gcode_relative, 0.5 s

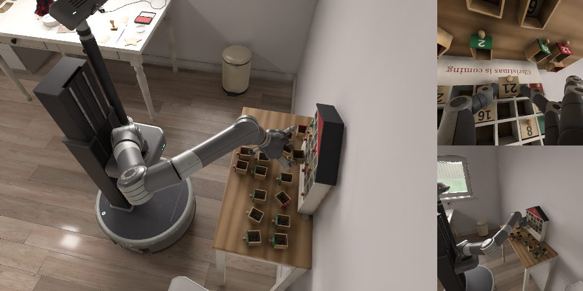R 756 51 127, 66 28 -70, -25 96 15, 41, tips 0 -34 176, 30 114 166, 0 30 178, -30 111 168. Base. Camera 627 -616 1050, -14 56 -81, 97 24 -1

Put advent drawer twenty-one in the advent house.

G91 G1 X10.9 Y-2.4 Z0.1 A0.4 B0.0 C-0.2 S26.0
M100 (index) 0.0 0.8 -1.2
M100 (middle) 0.0 1.5 0.5
M100 (ring) 0.0 0.8 -1.0
